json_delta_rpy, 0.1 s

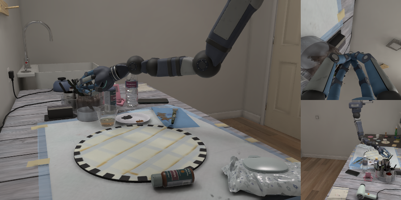R 483 -425 909, 77 -51 -38, 6 -54 84, 3, tips 0 -9 146, 10 0 146, 0 9 147, -10 0 146. Base. Camera 555 649 1117, -31 -92 -24, -95 32 0

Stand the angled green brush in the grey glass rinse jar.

{"arm": {"position": {"x": -2.7, "y": 1.9, "z": 2.8}, "grip": 0.04, "thumb": {"thumb_x": 0.0, "thumb_y": -1.9, "thumb_z": 0.3}, "index": {"index_x": 1.9, "index_y": 0.0, "index_z": 0.3}, "middle": {"middle_x": 0.0, "middle_y": 2.9, "middle_z": 0.3}, "ring": {"ring_x": -1.8, "ring_y": 0.1, "ring_z": 0.3}}}
